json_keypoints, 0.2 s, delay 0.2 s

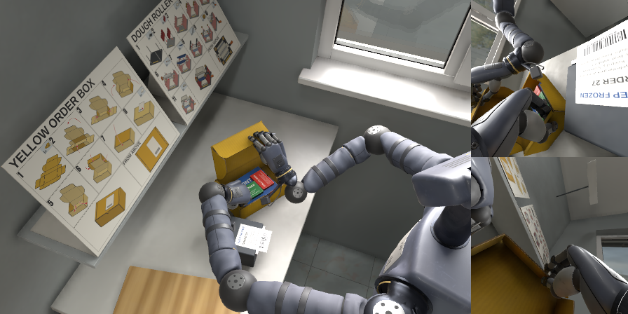R 668 -161 200, 94 -35 -3, 9 14 99, 0, tips 17 38 124, 24 52 125, 4 49 124, -12 46 121, -27 49 108. L 616 6 58, 31 -15 -94, 46 89 1, 3, tips 16 -35 124, 22 -54 126, 4 -53 125, -13 -51 122, -28 -50 110. Base. Camera 117 689 1286, 38 -53 -76, -81 -59 0
{"right": {"points": [555.4, -119.1, 204.2, 666.9, -162.6, 190.3, 668.6, -159.7, 210.0], "thumb": [17.4, 38.5, 123.7], "index": [23.7, 51.9, 124.9], "middle": [3.8, 49.1, 124.4], "ring": [-11.8, 46.0, 120.9], "little": [-26.6, 48.5, 108.3]}, "left": {"points": [578.7, 24.5, 170.0, 621.7, 16.3, 57.7, 611.0, -4.4, 57.5], "thumb": [15.7, -35.3, 123.8], "index": [21.5, -54.3, 126.1], "middle": [4.2, -52.9, 124.5], "ring": [-13.0, -50.5, 121.9], "little": [-27.9, -50.4, 109.5]}, "base": [0.0, 0.0, 0.000]}

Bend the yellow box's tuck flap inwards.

{"right": {"points": [555.6, -119.2, 210.0, 665.6, -163.5, 189.1, 668.6, -160.9, 209.0], "thumb": [17.5, 36.6, 123.9], "index": [23.9, 53.5, 124.9], "middle": [4.0, 50.8, 124.5], "ring": [-12.0, 47.6, 121.0], "little": [-26.6, 50.0, 108.3]}, "left": {"points": [579.1, 24.7, 161.1, 620.1, 15.8, 48.3, 610.7, -1.9, 48.1], "thumb": [19.2, -66.4, 109.4], "index": [19.6, -35.3, 117.1], "middle": [5.0, -46.3, 121.2], "ring": [-11.9, -45.0, 119.2]}, "base": [-0.1, 0.0, 0.000]}
